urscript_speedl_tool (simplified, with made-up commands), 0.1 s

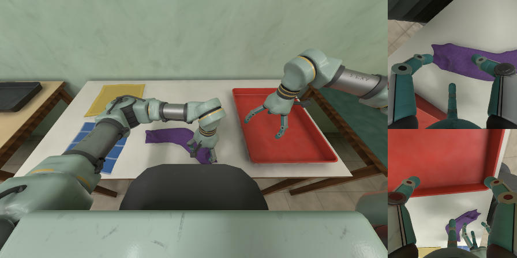R 299 430 340, -1 100 0, -58 -1 -81, 133, tips 0 -75 147, 64 37 147, -65 37 146. L 45 516 255, 0 100 0, -100 0 4, 83, tips 0 50 147, 43 -25 147, -43 -25 147. Base. Head 0 54. Camera 587, 0 82 58, 100 0 0

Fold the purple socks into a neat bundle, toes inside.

right: speedl(in_tool([0.000, 0.000, 0.000, -0.01, -0.01, 0.07]), a=5)
right: rq_move(17)
right: set_thumb([0.000, 0.000, 0.000])
right: set_index([0.000, 0.000, 0.000])
right: set_middle([0.000, 0.000, 0.000])
left: speedl(in_tool([0.021, -0.045, 0.078, 0.01, 0.01, -0.24]), a=5)
left: rq_move(105)
left: set_thumb([0.000, 0.000, 0.000])
left: set_index([0.000, 0.000, 0.000])
left: set_middle([0.000, 0.000, 0.000])
set_base([0.000, 0.000, 0.00])
set_head([0.00, 0.00])
